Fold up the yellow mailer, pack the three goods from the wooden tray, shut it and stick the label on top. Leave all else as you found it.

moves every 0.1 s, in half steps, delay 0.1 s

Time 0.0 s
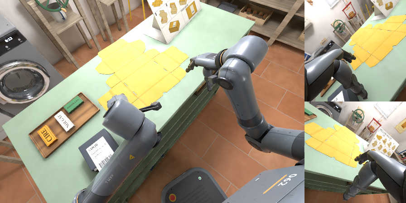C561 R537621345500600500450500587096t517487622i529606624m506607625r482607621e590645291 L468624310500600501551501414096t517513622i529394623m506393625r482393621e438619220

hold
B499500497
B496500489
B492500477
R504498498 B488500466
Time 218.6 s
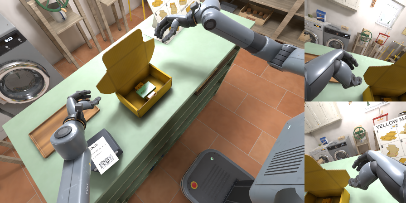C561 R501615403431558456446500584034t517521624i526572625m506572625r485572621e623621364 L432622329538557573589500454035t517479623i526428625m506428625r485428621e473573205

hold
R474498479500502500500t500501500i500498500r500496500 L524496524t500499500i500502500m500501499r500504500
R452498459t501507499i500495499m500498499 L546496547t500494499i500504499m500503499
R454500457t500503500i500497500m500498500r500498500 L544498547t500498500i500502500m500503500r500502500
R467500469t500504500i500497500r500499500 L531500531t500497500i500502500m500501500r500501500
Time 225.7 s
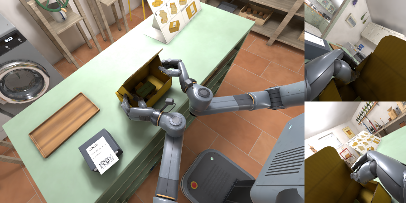C561 R500626367409516539537488592002t518539623i525560626m506557625r487557620e618645332 L466632333456516588589513543002t518459622i525440626m506443625r487445620e498633216

R494512501 L498518502e513510495
R495510506498492496500i498481492r500499500 L498520502496504496500
R495510506t500511496i499484494m500494498
R494510503t500504499i500495499m500498500r500500499
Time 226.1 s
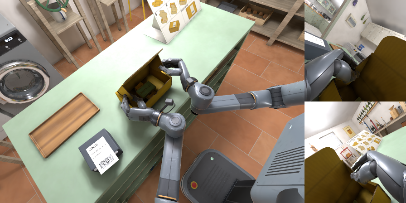C561 R501626368408516536535488593001t518540623i525559626m506556625r487556620e620645333 L466632333455516588589513543001t518459622i525441626m506444625r487447620e499634216

R494510503498496496500t500499500i500502500m500501500r500501500
R498510500t500499500i500502500m500502500r500502500 Lt503483493m500507497r500501500
R504510496t500498500i500503500m500503500r500503501 L501520506
R520504482498498498500t500497500i500502500m500503500r500504500
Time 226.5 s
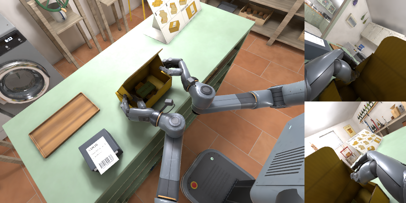C561 R502627368408518535533488594005t518538623i525562626m506558625r486557620e621645333 L466632333455516588589512543000t518459622i525441626m506444625r487448620e499635215

R537500472498496496500t500494500i500505499m500506499r499506500
R541496492499488490500t499488500i501509499m500509499r499511501e555488510
R538492520500480480500t499484500i501513498m500513499r499512501e563474534
R530490537502476476500t499481500i501514499m500516500r499514501e562464546
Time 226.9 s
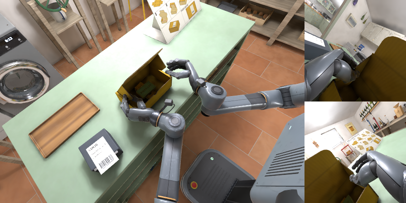C561 R509626365407524529526487596021t518530623i526570625m506566624r486566621e630644333 L465632332455516588589512543000t518459622i525441626m506444625r487448620e499634215

R524488543502474476500t500481500i501514499m500518500r498518500 L503520506
R520486544500472476500t500484500i501511500m500515500r499514501
R518486544501472474500m500509500r499510500 L501520506
R516486544500474476500
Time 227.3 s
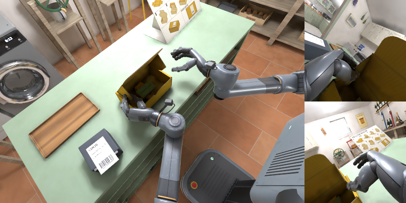C561 R515623373409540510503483598061t517508623i527586624m506586624r484585622e642635343 L465632332455516588589512543000t518459622i525441626m506444625r487448620e499634215

R514484542500474478500
R508480539500472478500e534406564
R502476538500470480500e526394563
R494472536498468484500
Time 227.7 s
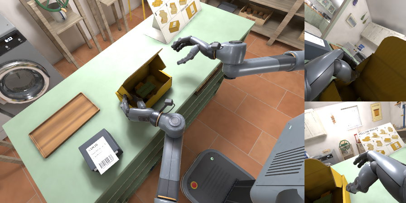C561 R518620379416553494482483597066t517505623i527588624m506588624r484588621e651618357 L465632332455516588589512543000t518459622i525441626m506444625r487448620e499634215

R489472533496468483500
R487468533496468483500
R485468533497468486500
R483468532497470488500
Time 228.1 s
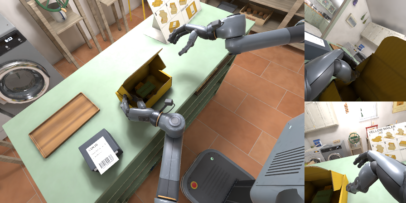C561 R516612386429564471454489588066t517505623i527588624m506588624r484588621e652593368 L465632333455516588589512543000t518459622i525441626m506444625r487448620e499634215

R483468532495470487500
R479468528497470486500
R470466517500470484500
R452466495504470484500
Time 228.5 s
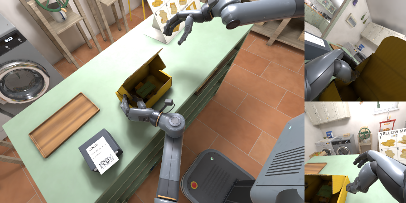C561 R512605391444569455434496575066t517505623i527588624m506588624r484588621e645575373 L466632333455516588589512543000t518459622i525441626m506444625r487448620e499634215

R436466474510470483500e419508526
R424472456514474483500e409504521
R417474445518480486500e406500515
R416476439517484488500e403496508
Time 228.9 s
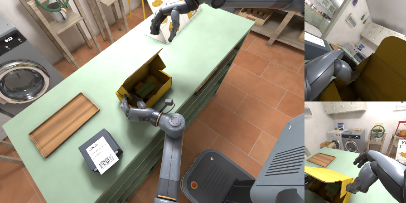C561 R499598383463579450419500559066t517505623i527588624m506588624r484588621e628576378 L465632333455516588589512543000t518459622i525441626m506444625r487448620e499634215

R416480435517484488500e397492502
R423490430517486490500e408492495
R429500423515490491500e419494490
R438508417513492493500e429494487
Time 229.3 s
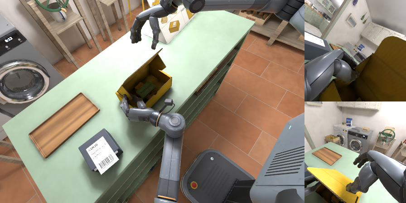C561 R482594368476587458413500550066t517505623i527588624m506588624r484588621e606574378 L465632333455516588589512543000t518459622i525441626m506444625r487448620e499634215

R444510420511494495500
R465508450506496499500 Lt504483493
R485506484
R498504502 L503520506
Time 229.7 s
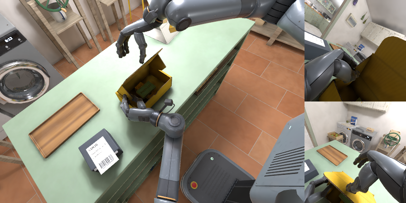C561 R473596354481591463411500546066t517505623i527588624m506588624r484588621e593573375 L465632332456516588590512543000t519459622i525441626m506444625r487448620e499634216

hold
hold
R498502502
R498504504
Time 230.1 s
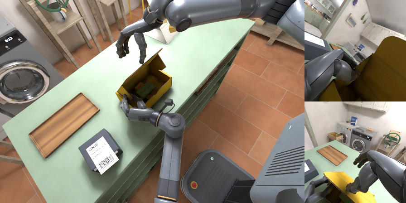C561 R473596354480590462411500546066t517505623i527588624m506588624r484588621e593574375 L465632333455516588589512543000t519459622i525441626m506444625r487448620e499634215

R495504506
R496504504
hold
hold
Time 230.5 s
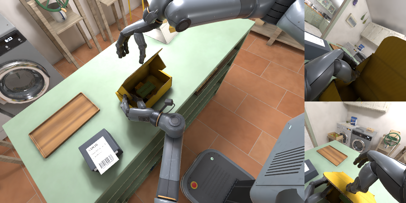C561 R473596354480590462411500546066t517505623i527588624m506588624r484588621e592574375 L465632333455516588589512543000t519459622i525441626m506444625r487448620e499634215

hold
R515518489500500498500
R530536477
R533548475
R528556479
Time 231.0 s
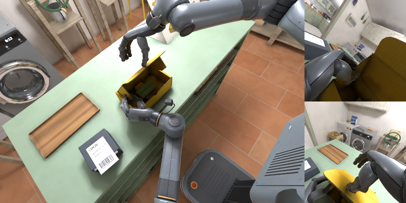C561 R476599351480591463411500546064t518507623i527588624m506588624r484588621e595575376 L466632333456516588590512543000t519459622i524441626m506444624r487448620e499634215

R516566485t498496500
R505566492502498498500t497494500
R498550498516500502500
R494530501529502507500t497496500
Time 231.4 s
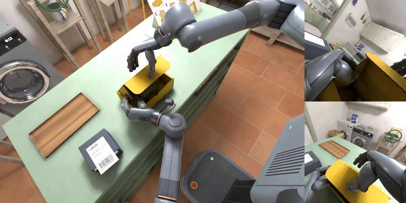C561 R480610348481591463411500546065t518507624i527588624m506588624r484588621e599580377 L466632333456516588590512543000t519459622i524442626m506445624r487448620e499634215

R494516501535502508500e496498500
R492514503536502506500t499503500i500496500m500497500r500498500
R491516507531506495500t500505500i500495500m500495500r500495500
R491518511522512484500t500506500
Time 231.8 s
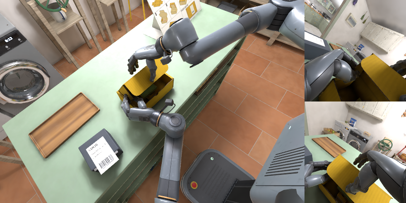C561 R479614348477596486412485546068t517503624i527587624m506587624r484588621e598581377 L466632333456516588590512543000t519459622i524442626m506445624r487449620e499635215

R489518513517516476500t499503500m500500501r501494500
R487518513511516469500t499507500i500497500m500501500
R486520515499512468500i500498500
R486522517489506473500
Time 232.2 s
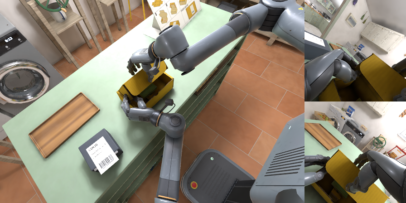C561 R478618350493600500416494553062t518505623i527582624m506585625r484581621e587578373 L466632333456516588590512543000t519459622i524442626m506445624r487449620e499635215

R491514511491502485500
hold
R498504504500500498500t499508500i500496500m500497500r500499500
Rr500496500 Lt502482492i499515494m500505498
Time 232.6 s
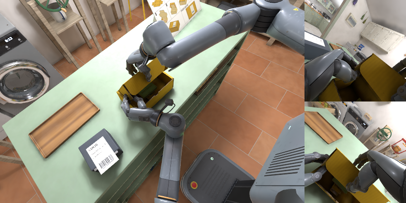C561 R477620351506600495417508556060t518507623i527582624m506585624r484580621e582577371 L466632333456516588590512543000t519459622i524442626m506445624r487449620e499635215

Ri500495500m500497500
hold
hold
L499510506
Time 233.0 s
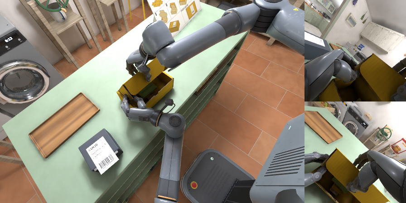C561 R477620351507600495418508556057t518508623i527581624m506582624r485577621e581577370 L466632333456516588590512543000t519459622i524442626m506445624r487449620e499635215

L499504506t501487495i499512496m500504499r500499500e512506499
L501502506t501495499i500504499m500501500r500499500
Lt500501500i500499500m500499500
R500506502 Lt500501500i500499500r500499500
